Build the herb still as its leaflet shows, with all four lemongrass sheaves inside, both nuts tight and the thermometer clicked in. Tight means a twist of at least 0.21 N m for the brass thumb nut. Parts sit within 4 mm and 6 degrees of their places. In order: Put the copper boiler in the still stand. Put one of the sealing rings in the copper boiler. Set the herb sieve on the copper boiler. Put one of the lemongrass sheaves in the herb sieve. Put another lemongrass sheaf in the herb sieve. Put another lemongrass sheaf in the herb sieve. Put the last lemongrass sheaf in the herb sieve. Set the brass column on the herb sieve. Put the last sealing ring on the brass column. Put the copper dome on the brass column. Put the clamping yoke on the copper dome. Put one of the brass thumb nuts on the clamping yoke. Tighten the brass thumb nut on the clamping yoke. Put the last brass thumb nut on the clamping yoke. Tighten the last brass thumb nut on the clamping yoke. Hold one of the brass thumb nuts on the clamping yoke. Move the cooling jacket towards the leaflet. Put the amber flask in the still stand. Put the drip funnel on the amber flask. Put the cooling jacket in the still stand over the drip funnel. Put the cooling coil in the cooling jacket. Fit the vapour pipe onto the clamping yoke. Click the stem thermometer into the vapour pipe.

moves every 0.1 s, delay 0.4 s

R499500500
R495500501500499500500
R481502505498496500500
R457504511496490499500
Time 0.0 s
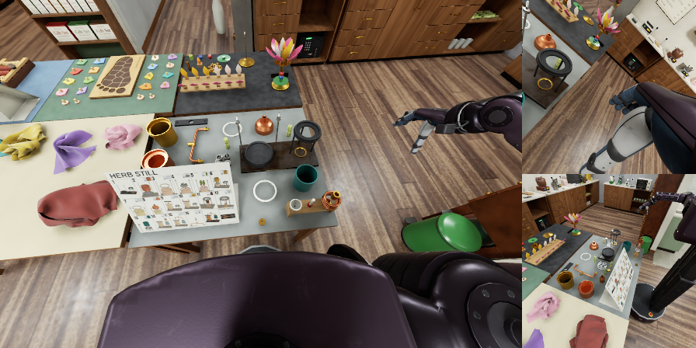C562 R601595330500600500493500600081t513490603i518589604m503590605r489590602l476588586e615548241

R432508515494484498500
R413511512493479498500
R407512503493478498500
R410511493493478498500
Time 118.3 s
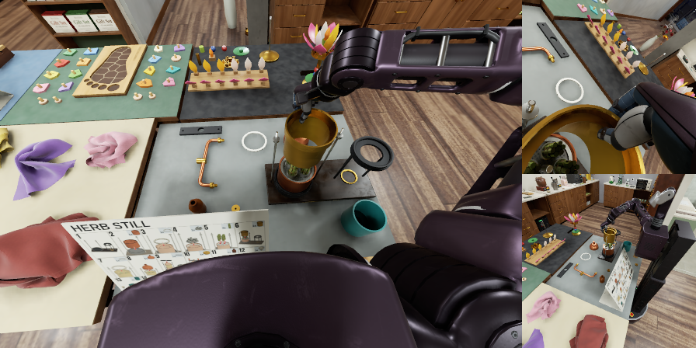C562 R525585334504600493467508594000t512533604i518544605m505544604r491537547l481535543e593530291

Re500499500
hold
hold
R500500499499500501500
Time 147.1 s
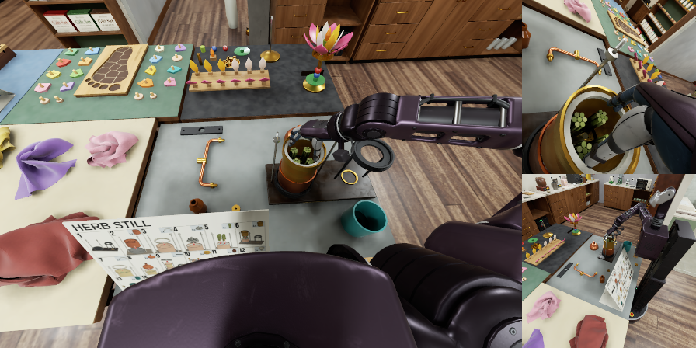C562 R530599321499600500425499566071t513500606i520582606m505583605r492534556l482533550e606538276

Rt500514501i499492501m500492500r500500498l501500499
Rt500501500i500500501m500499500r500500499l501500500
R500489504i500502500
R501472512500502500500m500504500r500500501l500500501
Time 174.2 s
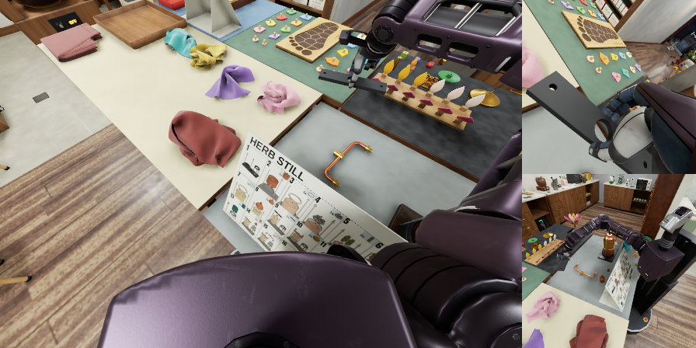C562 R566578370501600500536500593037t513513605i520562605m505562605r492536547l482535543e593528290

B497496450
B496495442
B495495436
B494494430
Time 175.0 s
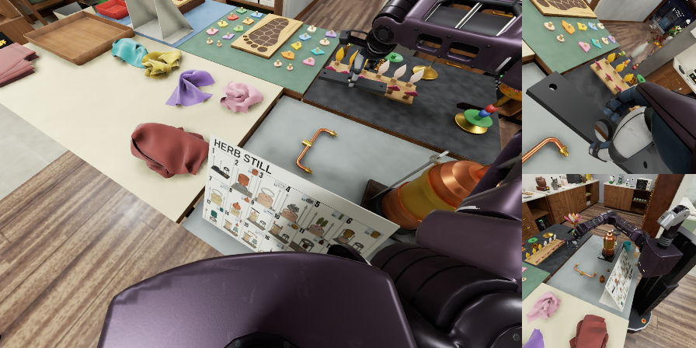C562 R566578370501600500536500593037t513513605i520562605m505562605r492536547l482535543e593528289

B494493416
B493493415
B493494418
B494494421
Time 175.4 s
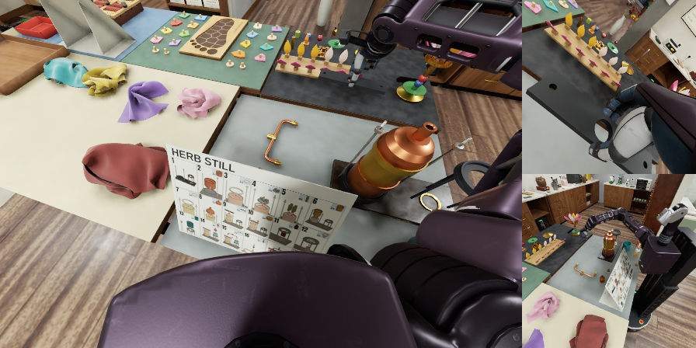C562 R566578370501600500536500593037t513513605i520562605m505562605r492536547l482535543e593528290

B494494426
B495494430
B495495436
B496496443
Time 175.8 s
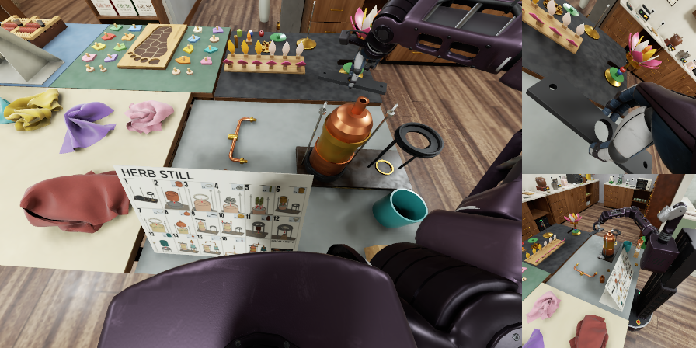C562 R566578370500600500536500593037t513513605i520562605m505562605r492536547l482535543e593528290

Rt501524494i498487497 B496496451
B497497460
B498497469
B499498477
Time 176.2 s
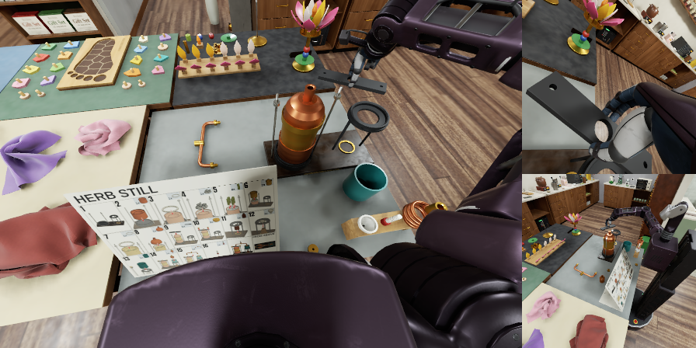C562 R566578370500600500536500593037t513513605i520562605m505562605r492536547l482535543e595528288

B499499488
hold
hold
hold
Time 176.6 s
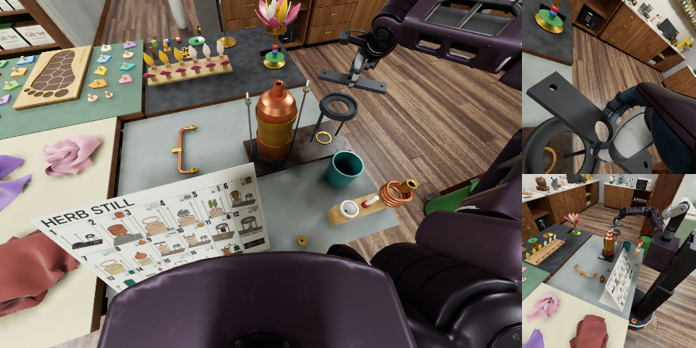C562 R566578370501600500536500593037t513513604i520562605m505562605r492536547l482535543e593528290

hold
R500499499
hold
hold
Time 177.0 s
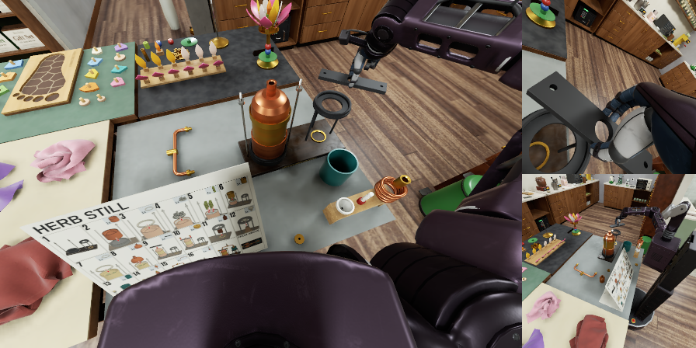C562 R566578370501600500536500593037t513513604i520562605m505562605r492536547l482535543e593528290

R492477496500494500500
R482457493500488500500
R469453488501485500500
R457464485500485499500
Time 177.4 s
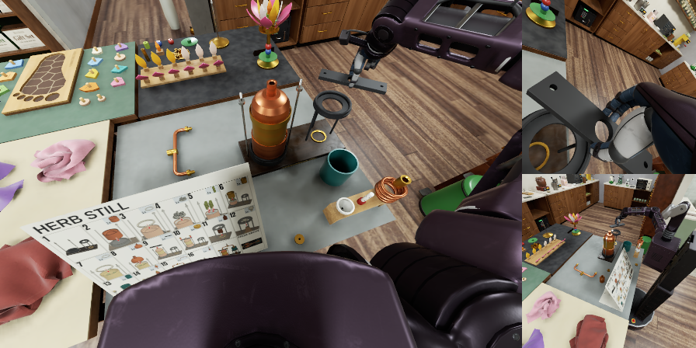C562 R566578370501600500536500593037t513513604i520562605m505562605r492536547l482535543e593528290

R450475483500485499500e489483503
R447484482500485500500e488485505
R445488480500484500500e487489507
R444490480500484500500e484489509
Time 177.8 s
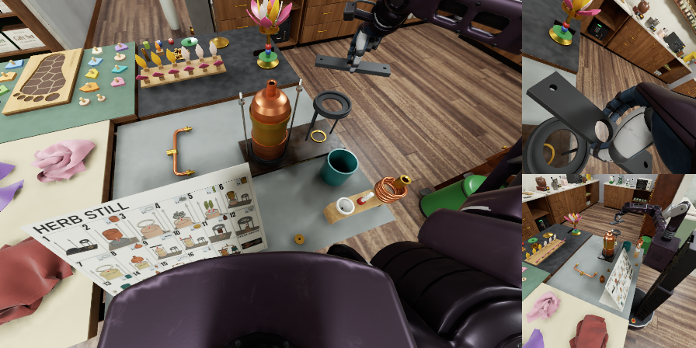C562 R555562366501600500518499598037t512513604i520562605m505562605r492536547l482535543e592523289

R445491481500485500500e481489510
R445492481499485500500e479489511
R446494481499486500500e478491512
R450499482500486500500e478493512
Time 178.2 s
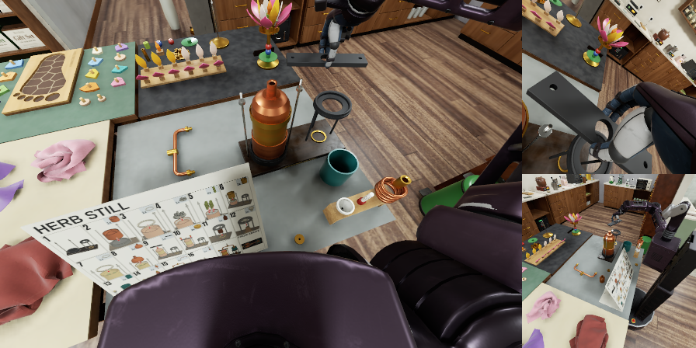C562 R533557359502600501495499600037t512513604i520562605m505562605r492536547l482535543e586517292

R464511487500489501500e486501510
R480521492500493501500e494508508
R492517496500496501500e499507504
R497507498
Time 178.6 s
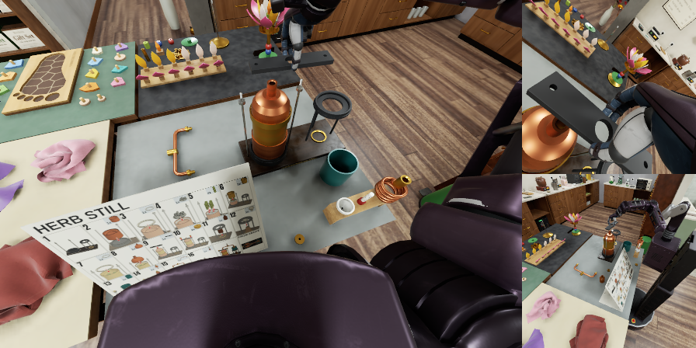C562 R511555351502600501474500597037t512513604i520562605m505562605r492536547l482535543e577513297

hold
hold
R499500498
R499503498
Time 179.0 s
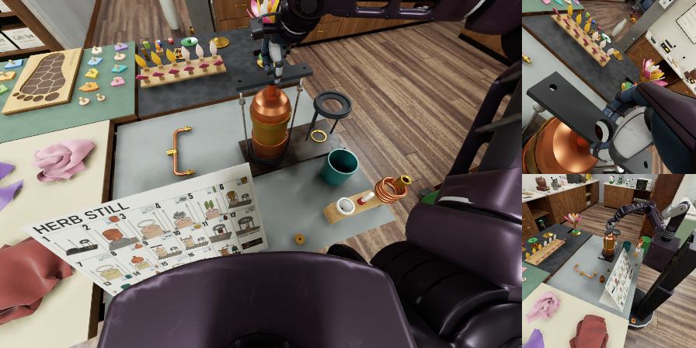C562 R506562349501600501468500595037t512513604i520562605m505562605r492536547l482535543e575515299

R499506499
R499507499
R499508499
R499508499
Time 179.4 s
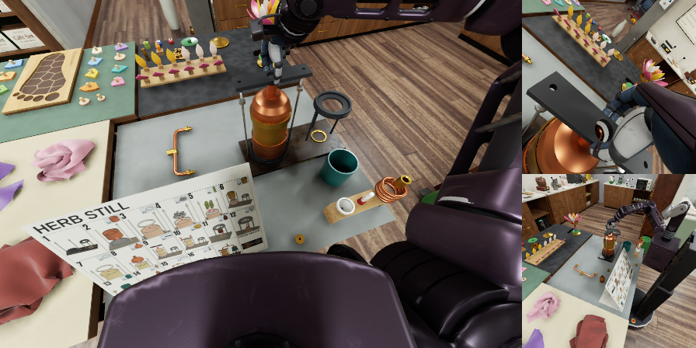C562 R506562349501600501467500595037t512513604i520562605m505562605r492536547l482535543e575515299

R499508499
R499508499
R499508499
R499508498
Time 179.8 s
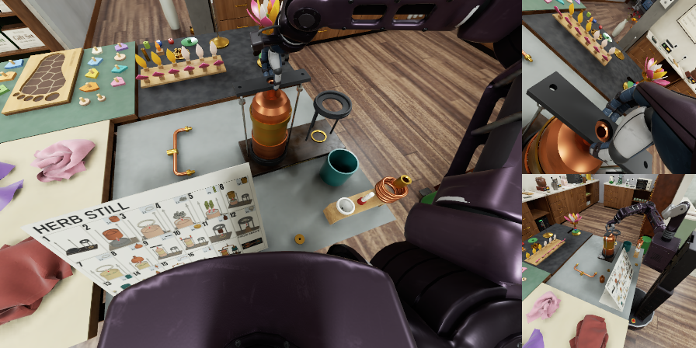C562 R506566349501600501468500595037t512513604i520562605m505562605r492536547l482535543e575517300

R499508498
R499508499
R499505499
hold
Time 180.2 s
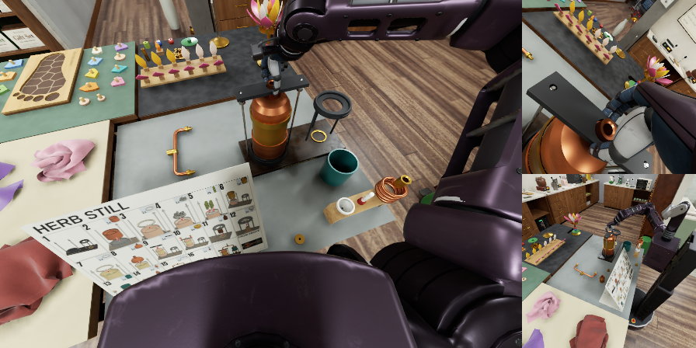C562 R505569349501600501468500595037t512513604i520562605m505562605r492536547l482535543e575518301

hold
Rt500518497i499490498m500491498
Rt500506499i500497499m500497499
Rt500499500i500501500m500501500
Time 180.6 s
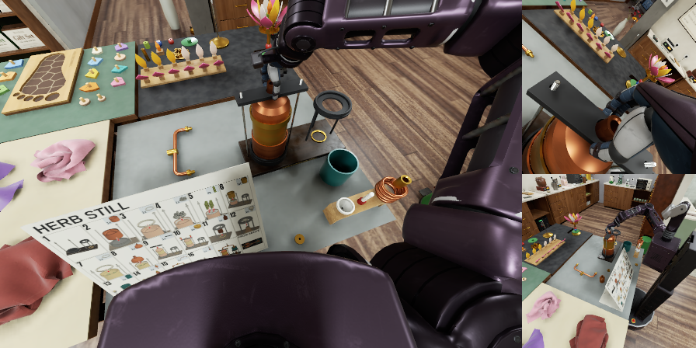C562 R506572349501600501468500595037t512513604i520562605m505562605r492536547l482535543e576520301

Rt500497500i500503500m500503500
Rt500495500i500505500m500505500
R499500499t500492500i500510500m500510500r500500503l501498502
Rt500495500i500508500m500508500r500499503l500499502
Rt500499500i500504500m500504500r500498506l500499503
Rr500500504
Rr500500503
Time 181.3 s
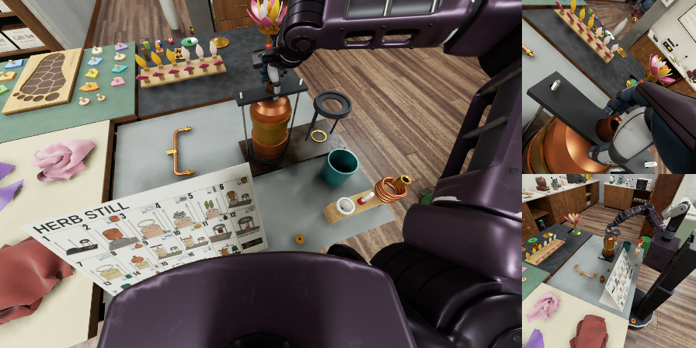C562 R506572349501600501468500595049t512507604i520569605m505569605r492536547l482535543e576520301

Rr500500502l501498503
hold
Rr500500502
Rr500500501l500500501
